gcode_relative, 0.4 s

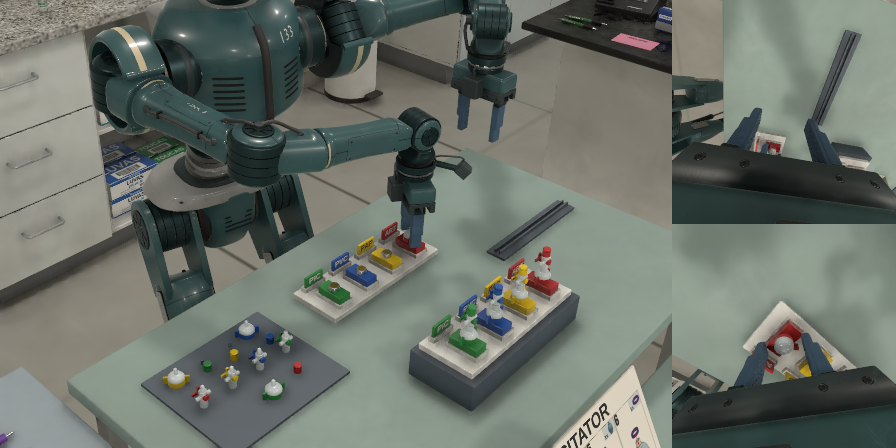R 382 155 50, 0 0 -100, 91 -41 0, 48. L 340 344 187, 0 -1 -100, 98 19 0, 60. Base. Camera 1382 -754 946, -67 50 -55, 59 81 1

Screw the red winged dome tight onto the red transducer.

T1 G91 G1 X0.0 Y0.0 Z0.0 A0.0 B-0.1 C43.7 S47.9
